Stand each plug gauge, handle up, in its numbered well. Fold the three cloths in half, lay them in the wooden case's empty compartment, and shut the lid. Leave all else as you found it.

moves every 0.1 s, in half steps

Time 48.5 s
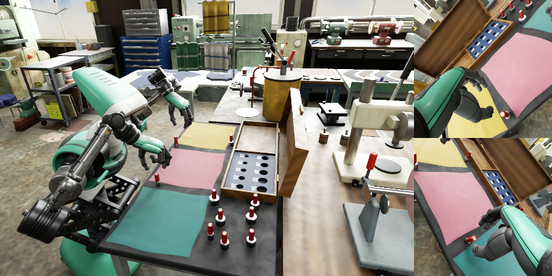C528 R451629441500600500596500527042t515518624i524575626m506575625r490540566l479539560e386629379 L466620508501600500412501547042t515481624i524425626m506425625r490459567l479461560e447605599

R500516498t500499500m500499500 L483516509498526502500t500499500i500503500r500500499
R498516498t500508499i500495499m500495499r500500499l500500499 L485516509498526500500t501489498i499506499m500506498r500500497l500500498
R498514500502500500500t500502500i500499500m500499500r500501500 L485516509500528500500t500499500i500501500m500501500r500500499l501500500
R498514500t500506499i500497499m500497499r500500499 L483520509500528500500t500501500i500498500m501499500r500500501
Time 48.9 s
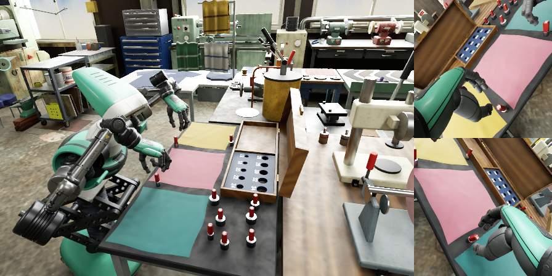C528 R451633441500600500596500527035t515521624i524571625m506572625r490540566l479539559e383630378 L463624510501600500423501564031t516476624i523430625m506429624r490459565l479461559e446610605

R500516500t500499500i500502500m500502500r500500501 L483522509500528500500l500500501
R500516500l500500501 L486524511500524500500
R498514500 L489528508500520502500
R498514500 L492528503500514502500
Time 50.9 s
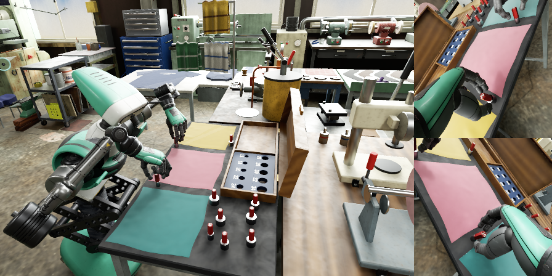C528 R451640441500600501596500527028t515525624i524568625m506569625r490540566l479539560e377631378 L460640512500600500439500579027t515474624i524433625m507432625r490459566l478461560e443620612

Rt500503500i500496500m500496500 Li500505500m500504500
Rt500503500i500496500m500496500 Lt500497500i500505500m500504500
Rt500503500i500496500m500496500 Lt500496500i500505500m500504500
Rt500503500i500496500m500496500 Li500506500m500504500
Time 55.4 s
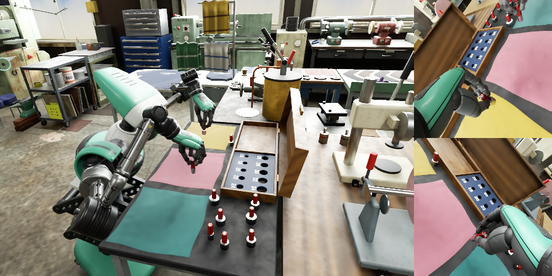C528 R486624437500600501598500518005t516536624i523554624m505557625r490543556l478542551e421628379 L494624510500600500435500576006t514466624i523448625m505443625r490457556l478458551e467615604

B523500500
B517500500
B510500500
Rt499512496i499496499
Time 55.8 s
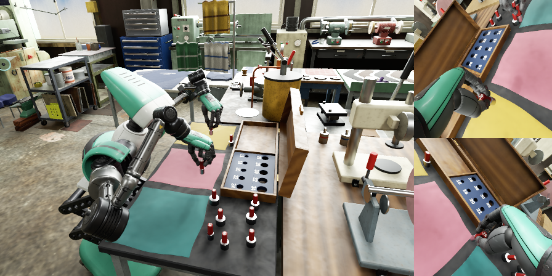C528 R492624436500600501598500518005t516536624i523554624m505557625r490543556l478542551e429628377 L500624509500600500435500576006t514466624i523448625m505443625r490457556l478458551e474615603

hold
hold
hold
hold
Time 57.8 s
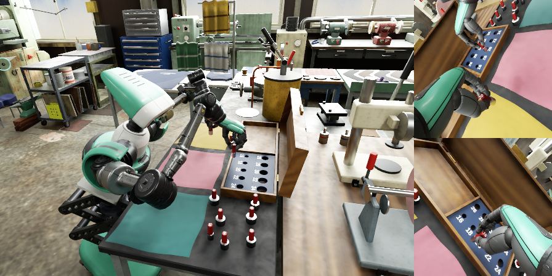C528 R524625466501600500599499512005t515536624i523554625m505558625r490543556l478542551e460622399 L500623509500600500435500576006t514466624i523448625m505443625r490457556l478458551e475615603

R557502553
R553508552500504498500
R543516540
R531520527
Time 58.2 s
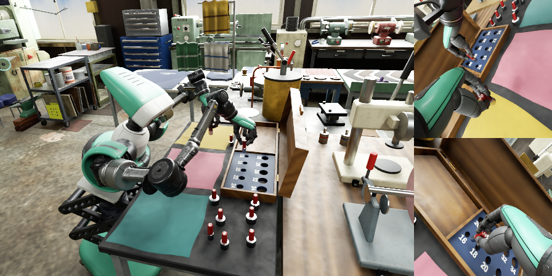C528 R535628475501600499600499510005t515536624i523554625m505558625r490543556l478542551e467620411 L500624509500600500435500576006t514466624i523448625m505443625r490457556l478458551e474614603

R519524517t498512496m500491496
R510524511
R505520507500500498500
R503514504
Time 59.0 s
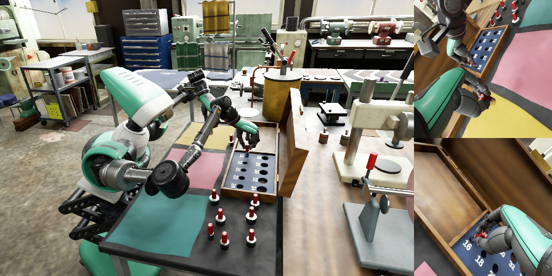C528 R537633478502600499600498510005t514536624i523554625m506558625r490543556l478542551e468623412 L499623509500600500435500576005t514466624i524448625m505443625r490457556l478458551e474614603

hold
hold
R498496500
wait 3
R498498500t500512496i500497499m500490495
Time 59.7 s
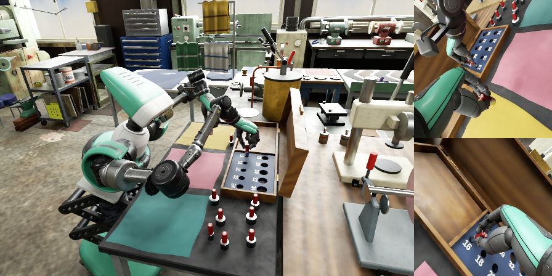C528 R537633478502600499600498510005t514536624i523554625m506558625r490543556l478542551e468622412 L499623509500600500435500576005t514466624i524448625m505443625r490457556l478458551e474614603

R496500503499500496500
R494500503
R496502501
hold
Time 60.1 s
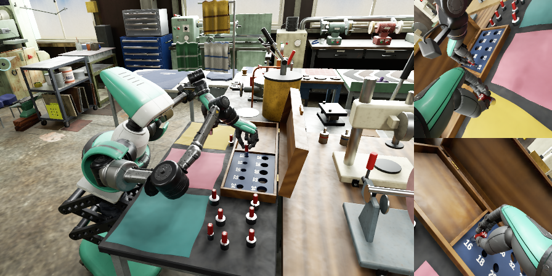C528 R537633478504600499599496510005t515535624i524553625m506558625r490543556l478542551e468623412 L499623509500600500435500576005t514466624i524448625m505443625r490457556l478458551e474614603

R500502500
R500504500
hold
R498504498
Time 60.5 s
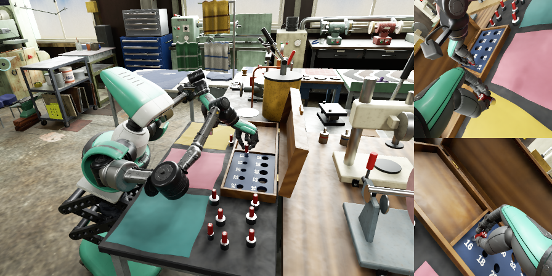C528 R537634478504600499599496510005t515535624i524553625m506558625r490543556l478542551e468623412 L499623509500600500435500576005t514466624i524448625m505443625r490457556l478458551e474614603

R498506500
R500508500
R500506500
R498506500
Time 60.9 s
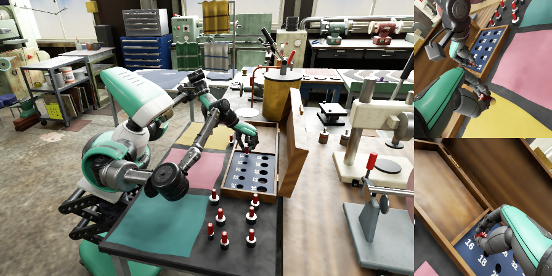C528 R537636478504600499599496510005t515535624i524553625m506558625r490543556l478542551e468624411 L500623509500600500435500576005t514466624i524448625m505443625r490457556l478458551e474614603

R498506500t501512496i499498499
R500506500
R500504500
R498502500
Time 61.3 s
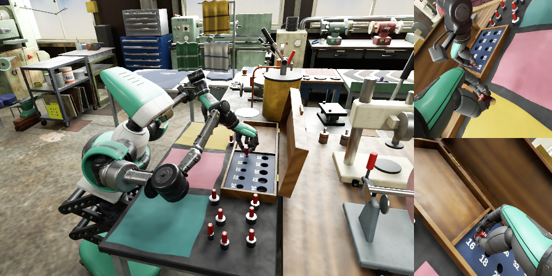C528 R537637478504600499599496510005t515535624i524554625m506558625r490543556l478542551e468625411 L500623509500600500435500576005t514466624i524448625m505443625r490457556l478458551e474614603

R498502500
R498502500
R498502500
hold
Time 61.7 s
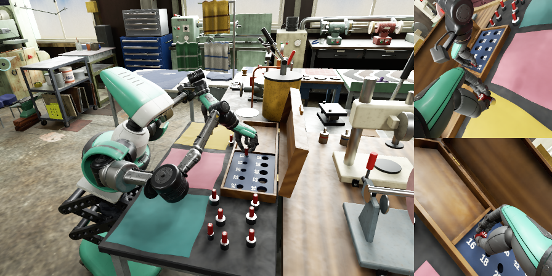C528 R537638478504600499599496510005t515536624i524554625m506557625r490543556l478542551e468625411 L499623509500600500435500576005t514466624i524448625m505443625r490457556l478458551e474614603

R500504500
hold
R500498500
hold
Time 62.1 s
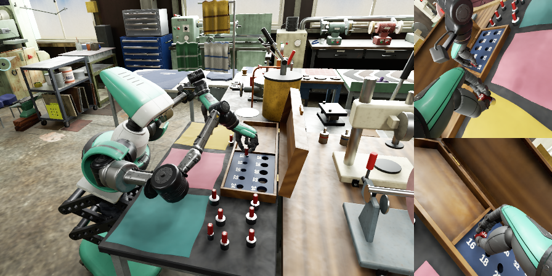C528 R537638478504600499599496510005t515535624i524554625m506557625r490543556l478542551e468625411 L499623509500600500435500576005t514466624i524448625m505443625r490457556l478458551e474614603

hold
Li498506497m500508496
hold
hold
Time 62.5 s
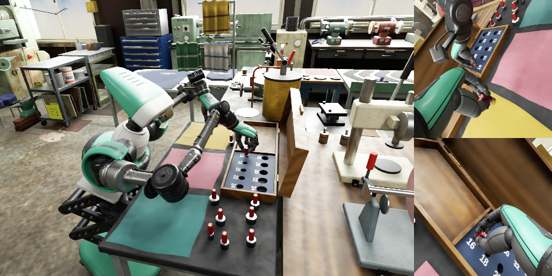C528 R537638478504600499599496510005t516535624i524554625m506557625r490543556l478542551e468625411 L499623509500600500435500576005t514466624i524448625m506443625r490457556l478458551e474614603

R498500500t500509497i499498499m500492496
Rt500503499i500499500m500497499
Rt500499500i500501500m500501500
Rt500499500i500501500m500501500
Rt500498500i500502500m500502500
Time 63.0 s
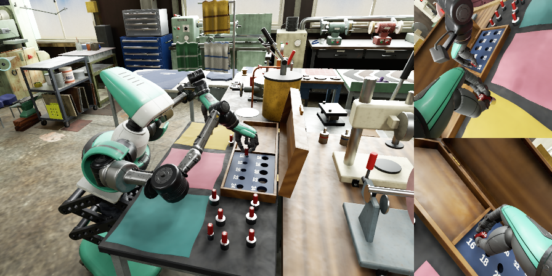C528 R537638478504600499599496510009t516534624i524555625m506559625r490543556l478542551e468625411 L499623509500600500435500576005t514466624i524448625m506443625r490457556l478458551e474614603

Rt500498500i500503500m500502500
Rt500494500i500508500m500506500r500499501l500499501
Rt500494500i500510500m500507500r500499502
Rr500498506l501498505
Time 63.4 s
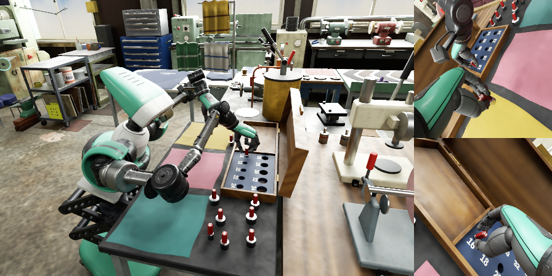C528 R537638478504600499599496510022t515528624i524564625m506566625r490542557l478541552e468625411 L499623509500600500435500576005t514466624i524448625m506443625r490457556l478458551e474614603

Rr500499504l500499503
R500498500t500498500i500503500m500502500r500499506l500499503
R500492500t500494500i500506500m500505500r500499505l501498503
R498486500m500505500
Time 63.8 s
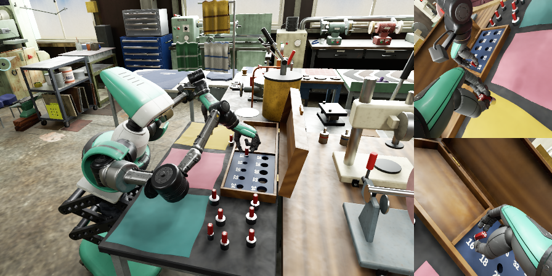C528 R537637478504600499599496510031t515524624i524570625m507570625r490540564l479538557e468625411 L499623509500600500435500576005t514466624i524448625m506443625r490457556l478458551e474614603

R498480500l501499502
R498476500r500500501l500500501
R500472498
R497472494l500501501
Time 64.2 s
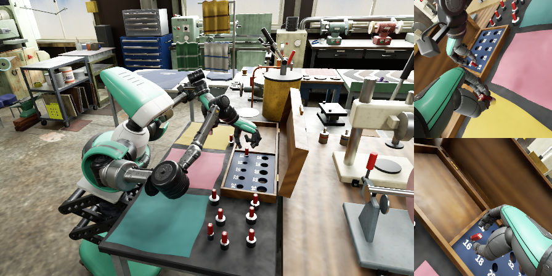C528 R536632478504600499599496510036t515521624i524572625m507572625r490540566l479538558e468623412 L499623509500600500435500576005t514466624i524448625m506443625r490457556l478458551e474614603

R494472487
R490476473l500501501
R482484454498498500500
R476490441
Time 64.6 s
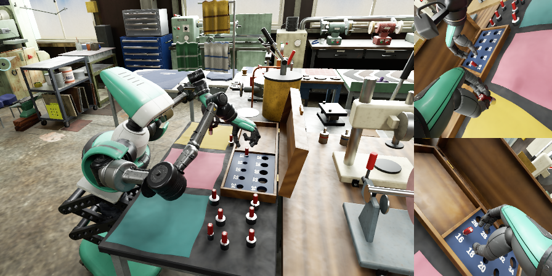C528 R534628471504600498599496511036t515521624i524572625m507572625r490540566l479539559e466622409 L499623509500600500435500576005t514466624i524448625m506443625r490457556l478458551e474614603

R472494432500496502500
R470498426e458510442
R469498424500496502500 Lt502486496
R469498424
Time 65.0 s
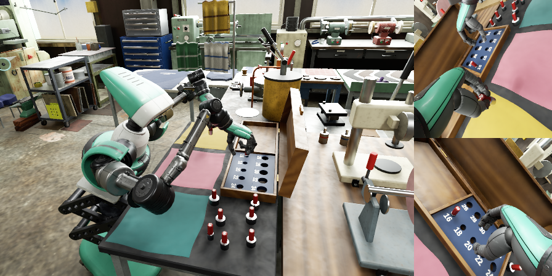C528 R527627455503600499599497513036t515521624i524572625m507572625r490540566l479539559e458624397 L499623509500600500435500576005t514466624i524448625m506443625r490457556l478458551e474614603

R469500424500496502500 L501500496
R469500424 L506498489
R469498424500498502500 L511498478
R469498424500496502500 L514498471500498498500
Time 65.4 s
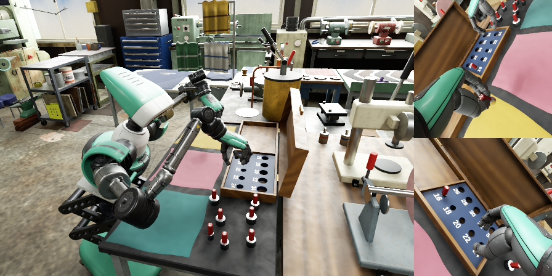C528 R520627439503600499599497515036t515521624i524572625m507572625r490540566l479539559e448628387 L501623506500600500435500576005t514466624i524448625m506443625r490457556l478458551e476614601

R469500422e443508463 L516498465
R469500422500496500500e442508465 L519498456498498500500
R469498424e444506471 L524498447498496500500
R469500424498498502500e445504475 L529498442498496498500
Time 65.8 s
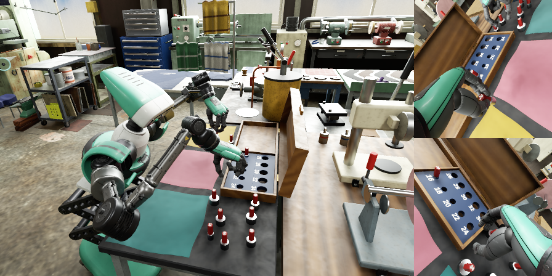C528 R514627422502600499598498518036t515521624i524572625m507572625r490540566l479539559e435630380 L506623496500600499433501575005t514466624i524448625m506443625r490457556l478458551e481612593

R469498424498496502500e446502479 L531496440497496496500
R469498424500496502500 L530496438
R469500424 L530498436498496498500
R471500424500498502500 L532498436
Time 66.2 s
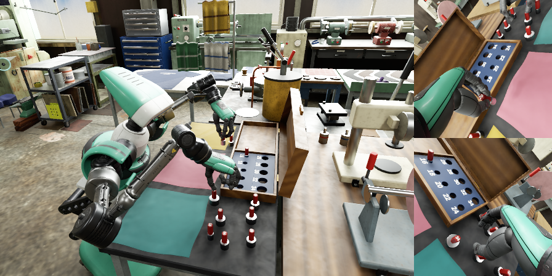C528 R507628406501600500598499520036t515521624i524572625m507572625r490540566l479539559e424631376 L513623482501600498431502573005t514466624i524448625m506443625r490457556l478458551e486609581

R469498424500496502500 L532498438498496498500
R470498426 L530496438495496497500e511488445
R472502430500498500500 L532498436e509486442
R473504436500498500500 L534498434498496498500
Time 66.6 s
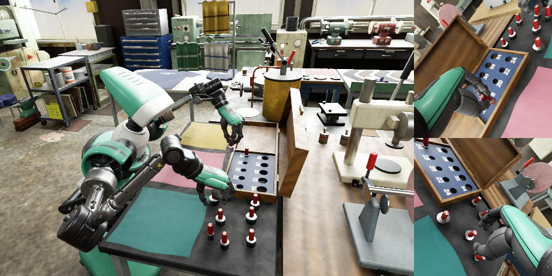C528 R502628392501600500598499522036t515521624i524572625m507572625r490540566l479539559e414632374 L519622470502600496430504572005t514466624i524448625m506443625r490457556l478458551e489606569

R479510445 L534502436498496498500
R485520456498498502500 L533508440
R489524469 L530514450
R493526481 L526518461
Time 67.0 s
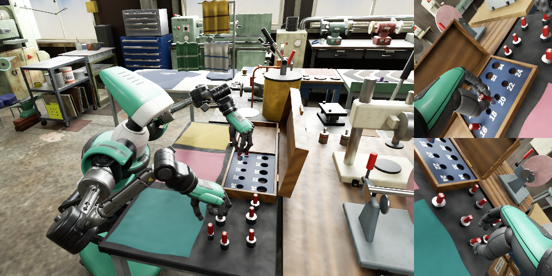C528 R498632382500600499597500523036t515521624i524572625m507572625r490540566l479539559e408632373 L527624456502600495429504570005t514466624i524448625m506443625r490457556l478458551e490606555

R496526488 L518522473
R498528490 L511526482
R499526492 L507526491
R497522494 L502524498
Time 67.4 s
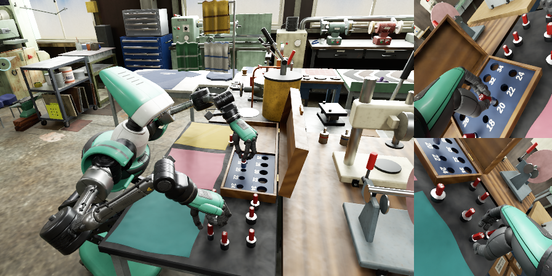C528 R497638380500600499597500523036t515521624i524572625m507572625r490540566l479539559e403632373 L529630453502600495429505570005t514466624i524448625m506443625r490457556l478458551e491609551

R497514496 L500518502
R498510498 L498510502
L498504500
hold
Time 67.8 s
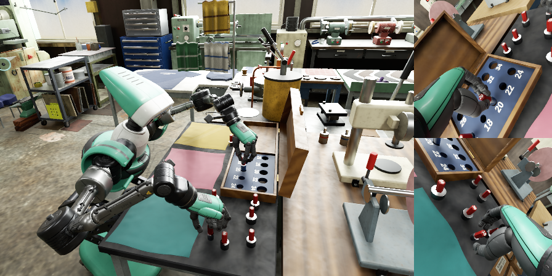C528 R497640379500600499597500523036t515521624i524572625m507572625r490540566l479539559e402632373 L529632453502600495429505570005t514466624i524448625m506443625r490457556l478458551e492610552

R500498500
hold
Rt500502500i500499500m500497500
R502498500t500504500i500497500m500495500 L500500500502500500500t503486496i499505499m500509496
R504500501m500495500 L502500500506500501500
Rt500504500i500497500m500495500 L502502500
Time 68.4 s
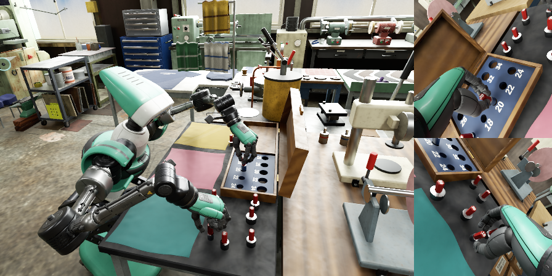C528 R498640379500600499597500523028t515525624i524569625m506567625r490540566l479539559e402632373 L529633453502600497429503570006t515466624i524447626m506443625r490457556l478458551e492610551

Rt500503500i500497500m500495500 L500502500i498507497m500508496
Rt500503500i500497500m500495500 L500502500
Rt499503500i500497500m500495500 L500502500e500492500
R500498500t499503500i500497500m500495500 L498502500
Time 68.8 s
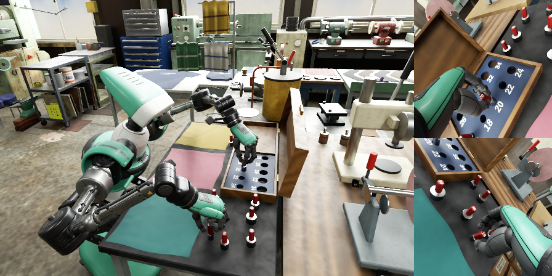C528 R498640379500600499597500523020t515528624i524566625m506561625r490540566l479539559e402633373 L529634453502600498429503570005t515466624i524448625m507443625r490457556l478458551e491610551

Rt500503500i500497500m500495500 L498502500
Rt500504501i500497501m500495500 L500502500
Ri500497501m500495500 L500504502
Rt500505500i500496500m500495500 L498506502
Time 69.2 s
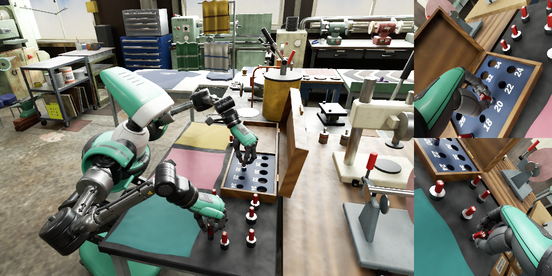C528 R498640379500600499597500523012t515531625i524562626m507556626r490540566l479539559e403633373 L529634453502600498429503570005t515466624i524448625m507443625r490457556l478458551e491610551

Rt500501500i500494500m500499500 L498508500
Ri500494500 L500508500
Ri500494500 L500508500
Rt500505499i500498499m500498499 L500506500
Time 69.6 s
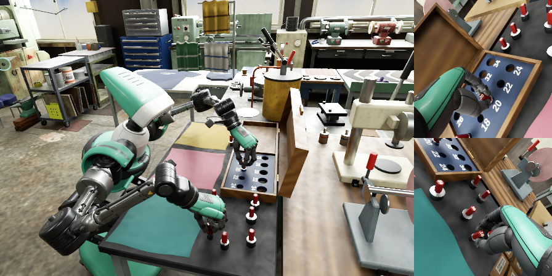C528 R498640379500600499597500523009t515531625i524556626m507555626r490540566l479539559e403633373 L529637453502600498429503570006t515466624i524448625m507443625r490457556l478458551e492611552

Rt501512497i499498499m499495498r500500499l500500499 L498504500
Rt502517495i499496498m499493497r500500497l501500497 L498502500
Rt502516495i498492497m499494497 L500502500
Rt502511496i498490496m500496498r500500497 L500504500
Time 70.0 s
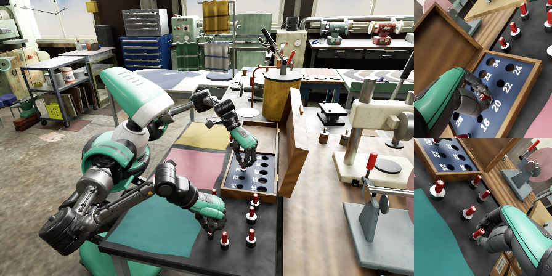C528 R498640379500600499597500523001t514538624i525560626m506549623r490540563l479539557e403633373 L529637453502600497429503570005t515466624i524448625m507443625r490457556l478458551e492611552

Rt503508497i497488496r500500497l500500498
Rl500500498 L500498500t501486495i498505498
Rt504509497r500500497l500500498
Rt504510497m500498500r500500497l500501498
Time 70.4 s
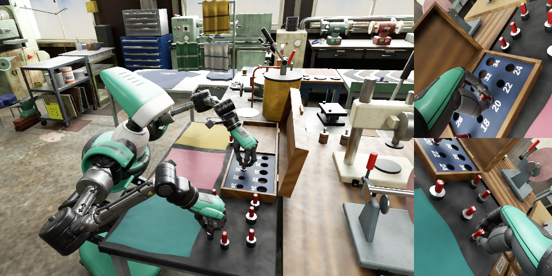C528 R498640379500600499597500523001t514537624i524559626m506548623r491540560l479539554e403633373 L530637453502600498429503570006t515466624i523448625m507443625r490457556l478458551e492611552

hold
Rr500501498l500501498
hold
L498500500t501487496i499505498m499507496
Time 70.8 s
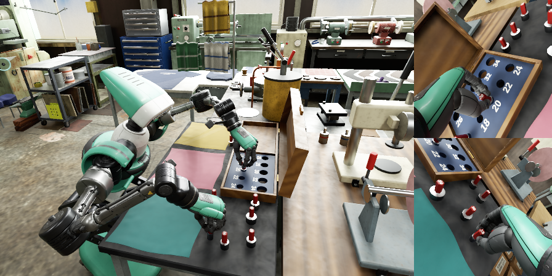C528 R498640379500600499597500523001t514537624i524559626m506547623r491541558l479540552e403633373 L529637453502600498429503570006t515466624i523448625m507443625r490457556l478458551e492611552

Rt504511497m500499499r499501498l500501499 Lt500494498i500502499m500503498
Lt500501500i500499500m501500500
Lm500499500
Rr500502499 Lt500502500i499498500m500499500
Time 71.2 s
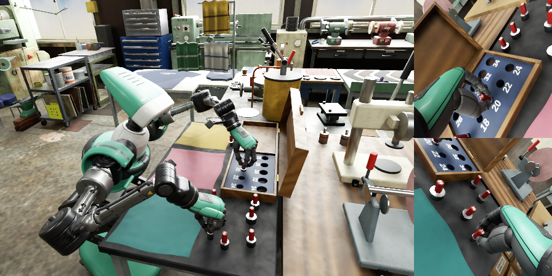C528 R498640379500600499597500523001t514537624i524559626m506547623r490542556l478541551e403633373 L529637453502600498429503570009t514468624i524446626m507442625r490457556l478458551e492611552

Lt500502500i500498500m500498500
Lt500504500i500496500m500496500
Lt501507500i500487500m500492500r500502503l500502504
Lt501505500r500501503l500501503
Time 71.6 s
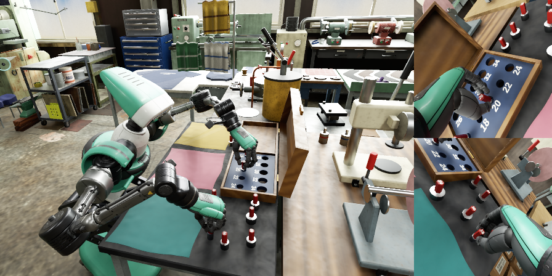C528 R498640379500600499597500523001t514537624i524559626m506547623r490543556l478541551e403633373 L529637453502600498429503570021t515473624i523438625m507436625r490458558l478460553e492611552

Lt500502500m499495500r500502507l501502506
Lr500500504l501501504
Lr500500504l500500503
Lt500501500r500500502l500500502
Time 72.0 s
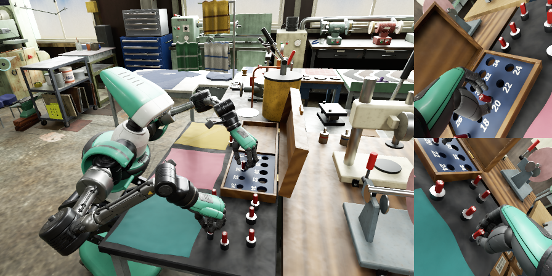C528 R498640379500600499597500523001t514537624i524559626m506547623r490543556l478541551e403633373 L529637453502600498429503570027t515474624i523433625m506432625r490458563l478460557e492611552

L500494502t500506500i500494500m500494500r500500502l500500502
L500486502t500507500i500493500m500493500
L500472500r500501501
R500496500 L498462500r500501501
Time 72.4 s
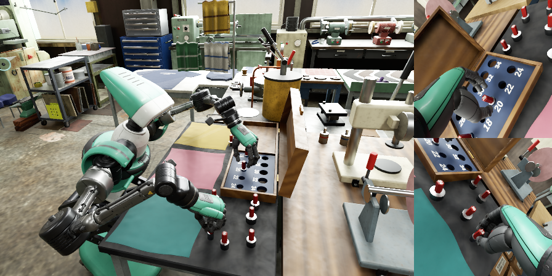C528 R498640379500600499597500523001t514537624i524559626m506547623r490543556l478541551e403633373 L529633453502600497429503570040t515480624i523426625m506426625r490459565l478461559e492610551

L497458509
R498496500 L496462523500504500500
R498494502t505510497i498488496m500498499 L495472545502510502500r500500501
L493484566502516502500
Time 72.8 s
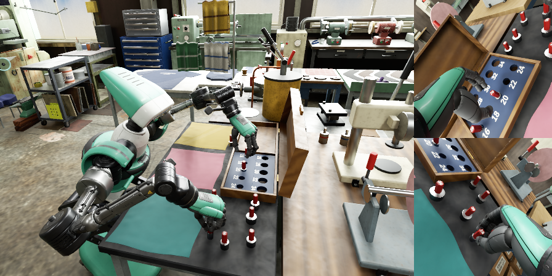C528 R498639379500600499597500523001t515537624i524559626m506547623r490543556l478541551e403633373 L529626460501600498433502574040t515481624i523426625m506426625r490460566l478461559e491608554

R500494502 L491494579500518500500e500510575
R500494500 L489500583500518500500e497514580
L489500583502520502500e492516576
R500496500t504511496i497488495 L489500583502520502500
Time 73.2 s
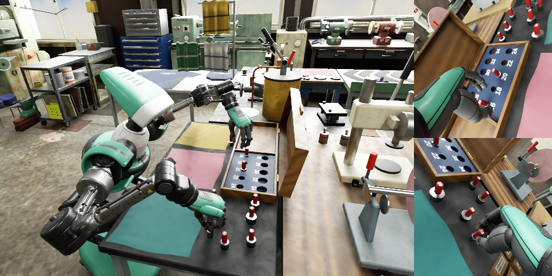C528 R498638379500600499597500523001t515537624i525558626m506547623r490543556l478541551e404633373 L527626477501600499444502583040t515481624i523426625m506426625r490460566l478461559e490611571

R500494500t504512496 L491498583502518502500
R498492500 L489500583500518502500
R498492500 L491500581500520502500
L491500579502518502500
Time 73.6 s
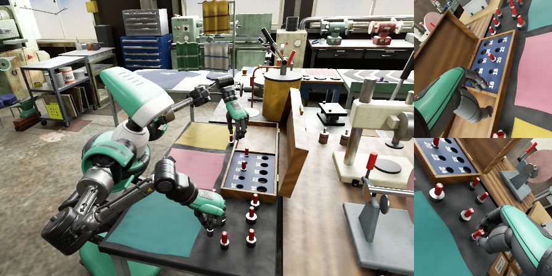C528 R498637379500600499597500523001t515536624i525558626m506547623r490543556l478541551e404633373 L525626495501600499456501590040t515481624i523426625m506426625r490460566l478461559e487617585

R500496500 L492500572502516502500
R500496500 L492500564502516502500e479510542
R500496500 L494500552502512502500
R498496500 L495498541500510502500
